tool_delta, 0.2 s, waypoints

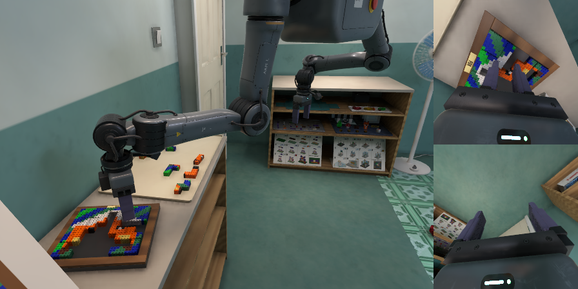R 419 451 1326, 0 100 0, -72 0 -69, 94. L -233 418 552, 0 100 0, 41 0 -91, 31. Base. Camera 481, -1 40 91, 100 2 0

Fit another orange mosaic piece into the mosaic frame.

R501501500500500500500 L525451500501500473500 B500500500
